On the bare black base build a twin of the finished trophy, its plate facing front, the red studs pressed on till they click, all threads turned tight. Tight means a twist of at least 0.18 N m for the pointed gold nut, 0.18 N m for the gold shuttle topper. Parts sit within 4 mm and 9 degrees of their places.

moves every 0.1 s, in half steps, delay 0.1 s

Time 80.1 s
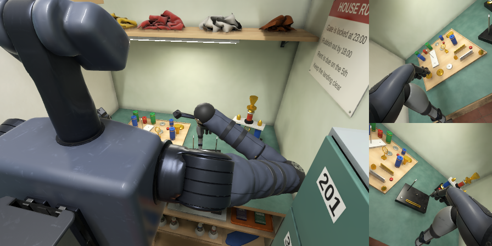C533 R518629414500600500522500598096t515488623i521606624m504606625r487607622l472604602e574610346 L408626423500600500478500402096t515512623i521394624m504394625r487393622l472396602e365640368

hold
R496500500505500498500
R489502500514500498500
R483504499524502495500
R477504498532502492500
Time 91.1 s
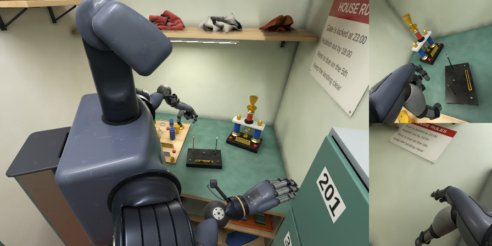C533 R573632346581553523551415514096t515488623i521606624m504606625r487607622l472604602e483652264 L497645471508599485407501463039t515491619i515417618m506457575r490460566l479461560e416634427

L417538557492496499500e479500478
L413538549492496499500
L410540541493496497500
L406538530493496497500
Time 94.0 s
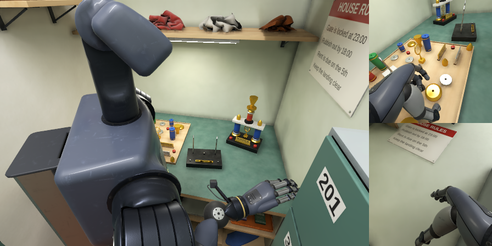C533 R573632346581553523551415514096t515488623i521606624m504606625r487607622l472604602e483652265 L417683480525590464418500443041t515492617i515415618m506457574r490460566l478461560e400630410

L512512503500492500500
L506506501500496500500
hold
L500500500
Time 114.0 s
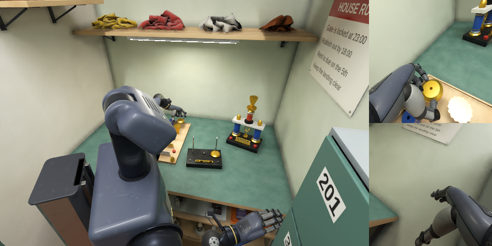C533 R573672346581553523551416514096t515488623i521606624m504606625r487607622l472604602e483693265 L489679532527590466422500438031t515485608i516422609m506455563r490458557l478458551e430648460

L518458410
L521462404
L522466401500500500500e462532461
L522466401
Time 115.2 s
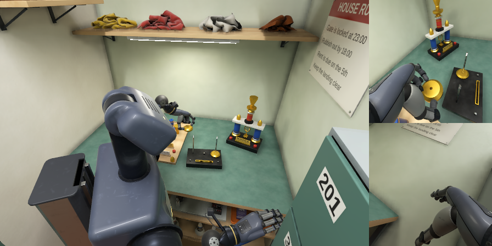C533 R573672346581553523551415514096t515488623i521606624m504606625r487607622l472604602e483693265 L503656472526591468422501438031t515485608i516422609m506455563r490458557l478458551e416662443

L507490475
L503494488
L502498495
hold
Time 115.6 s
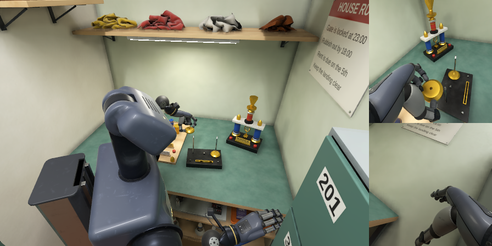C533 R573672346581553523551415514096t515488623i521606624m504606625r487607622l472604602e483693265 L504654467526591467421500438031t515485608i516422609m506455563r490458557l478458551e416662443

hold
hold
L510502487
L520504474
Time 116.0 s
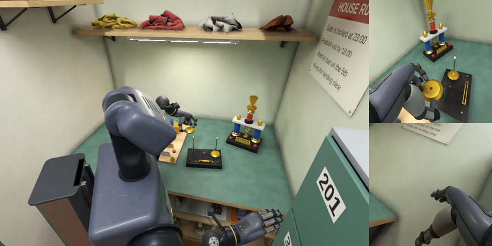C533 R573672346581553523551415514096t515488623i521606624m504606625r487607622l472604602e483693265 L505655466526591467421500438031t515485608i516422609m506455563r490458557l478458551e416662443

L525506469
L521508472
L512512483
L505514494
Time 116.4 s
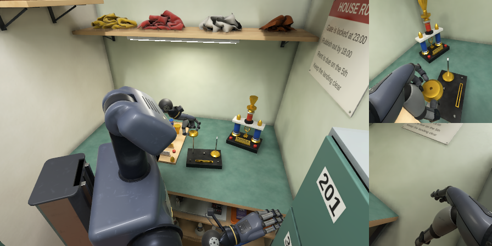C533 R573672346581553523552416514096t515488623i521606624m504606625r487607622l472604602e483693265 L509656460526591467421500438031t515485608i516422609m506455563r490458557l478458551e417663443

L501512498
L500510500
L500506500502500501500
hold
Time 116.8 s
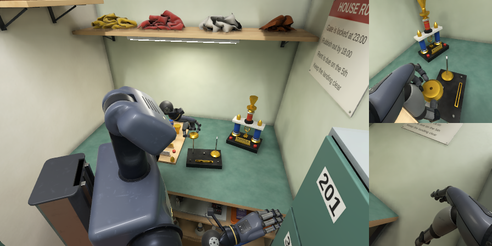C533 R573672346581553523552415514096t515488623i521606624m504606625r487607622l472604602e483693265 L509659460526591468421500438031t515485608i516422609m506455563r490458557l478458551e417664442

hold
L500522500
L500548500e484514471
L498566499
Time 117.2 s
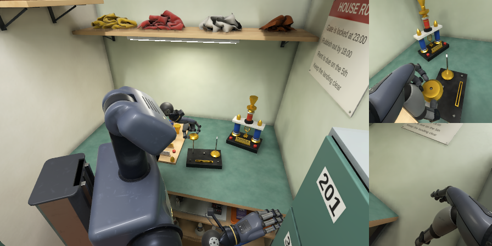C533 R573672346581553523552415514096t515488623i521606624m504606625r487607622l472604602e483693265 L509664460526591468421500438031t515485608i516422609m506455563r490458557l478458551e415665439

L498576499
L501580498
L501580498
L500568500
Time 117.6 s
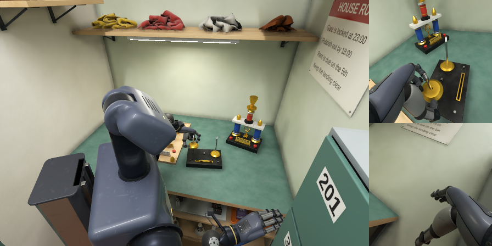C533 R573672346581553523552416514096t515488623i521606624m504606625r487607622l472604602e483693264 L509681460525591468421500438031t515485608i516422609m506455563r490458557l478458551e412670429

L500554500
L500536500
L500522500
L500518500
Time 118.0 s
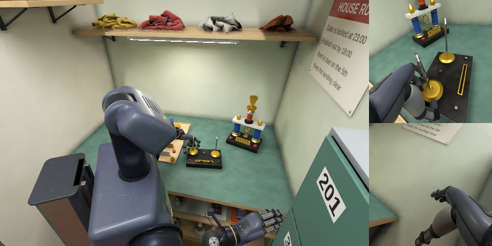C533 R573672346581553523552416514096t515488623i521606624m504606625r487607622l472604602e483693264 L509689460526591468421500438031t515485608i516422609m506455563r490458557l478458551e411673425

L500516500
L500508500
hold
hold
